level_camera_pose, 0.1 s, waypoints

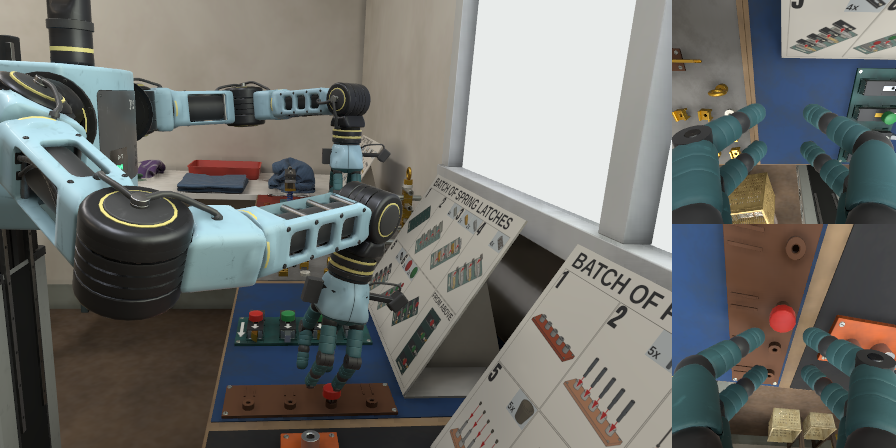R -5 356 643, -23 97 -7, 30 0 -96, 30, tips 19 -23 131, 19 23 131, -19 23 131, -19 -23 131. L 26 229 1092, 0 100 -1, 10 -1 -99, 30, tips 19 23 131, 19 -23 131, -19 -23 131, -19 23 131. Base. Camera 419, 1 24 97, 100 -4 0
R499589411477597493530500404030t500500500i500500500m500500500r500500500 L507557523500600499510499401030t500500500i500500500m500500500r500500500 B500500500

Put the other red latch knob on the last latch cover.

R499590411477597493528500404030i500501500 L506557523500600500511500401031t500501500r500501500 B501499499
